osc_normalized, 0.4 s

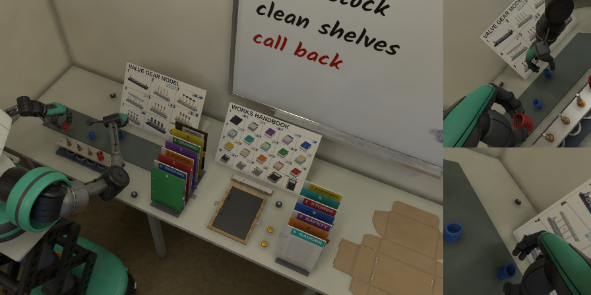R 600 11 69, 0 1 -100, 85 53 0, 47, tips 15 16 125, 23 78 125, 6 78 126, -10 40 66, -21 39 59. L 447 161 191, 2 0 -100, -97 22 -2, 20, tips 15 -28 124, 24 -63 125, 6 -63 125, -10 -43 56, -22 -42 51. Base. Camera -273 -937 1576, 54 25 -80, 46 -89 3

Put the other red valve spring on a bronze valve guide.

[0.000, 0.000, 0.000, 0.000, 0.000, 0.000, 0.04, 0.000, 0.000, 0.000, 0.000, 0.000, 0.000, 0.000, 0.000, 0.000, 0.000, 0.000, 0.000, 0.000, 0.000, 0.000, -0.101, -0.009, -0.291, 0.000, 0.000, 0.000, 0.89, 0.000, 0.000, 0.000, 0.000, 0.000, 0.000, 0.000, 0.000, 0.000, 0.000, 0.000, 0.000, 0.000, 0.000, 0.000, 0.000, 0.000, 0.000]
